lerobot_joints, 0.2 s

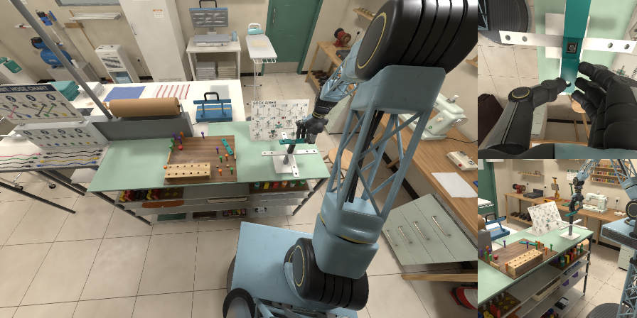R joints 1 32 -6 105 4 45 -22, 695 -63 1158, -4 0 -100, 97 23 -4, 16, tips 0 4 167, 30 43 178, 0 43 178, -30 41 178. Torso joints 706. Base. Camera 12 215 1848, 58 10 -81, 16 -99 0
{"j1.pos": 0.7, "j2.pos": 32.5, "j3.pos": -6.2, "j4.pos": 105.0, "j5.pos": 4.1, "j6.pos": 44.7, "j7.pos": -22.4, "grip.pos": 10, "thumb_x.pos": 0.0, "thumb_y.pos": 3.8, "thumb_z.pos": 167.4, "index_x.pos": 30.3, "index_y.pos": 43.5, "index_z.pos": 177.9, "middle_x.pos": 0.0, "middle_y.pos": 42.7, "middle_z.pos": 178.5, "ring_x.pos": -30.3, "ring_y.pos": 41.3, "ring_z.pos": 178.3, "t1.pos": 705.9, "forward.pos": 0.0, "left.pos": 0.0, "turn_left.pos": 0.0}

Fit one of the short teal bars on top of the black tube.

{"j1.pos": 0.8, "j2.pos": 32.7, "j3.pos": -6.1, "j4.pos": 105.1, "j5.pos": 4.2, "j6.pos": 44.4, "j7.pos": -22.5, "grip.pos": 1, "thumb_x.pos": 0.0, "thumb_y.pos": 23.0, "thumb_z.pos": 153.0, "index_x.pos": 30.3, "index_y.pos": 36.9, "index_z.pos": 177.3, "middle_x.pos": 0.0, "middle_y.pos": 26.7, "middle_z.pos": 175.6, "ring_x.pos": -29.3, "ring_y.pos": 32.8, "ring_z.pos": 177.1, "t1.pos": 705.9, "forward.pos": 0.0, "left.pos": 0.0, "turn_left.pos": 0.0}
